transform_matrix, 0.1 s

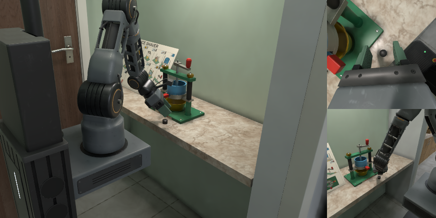R 435 110 67, 50 -43 -75, -65 -76 0, 54. Base. Camera -355 -777 591, 60 69 -40, 76 -65 2
matrix: 0.569 -0.650 0.503 0.435 -0.491 -0.760 -0.426 0.110 0.659 -0.005 -0.752 0.067; gripper: 0.054
base: 0.000 0.000 0.000

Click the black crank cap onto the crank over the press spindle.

matrix: 0.569 -0.650 0.503 0.436 -0.491 -0.760 -0.426 0.109 0.659 -0.005 -0.752 0.056
